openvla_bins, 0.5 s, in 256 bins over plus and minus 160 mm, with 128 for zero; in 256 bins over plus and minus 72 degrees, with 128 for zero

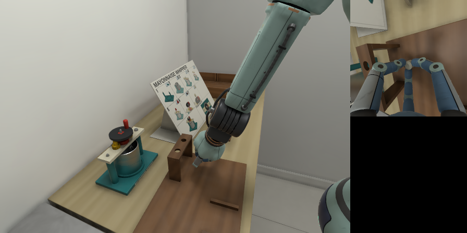R 86 142 649, -16 56 81, 39 79 -47, 15, tips 0 -15 147, 14 7 146, -13 7 146. Base. Camera 498, -6 -88 -48

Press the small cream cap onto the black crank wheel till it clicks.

94 58 93 133 127 129 1 128 128 128 128 128 128 128 128 128 128 128 128
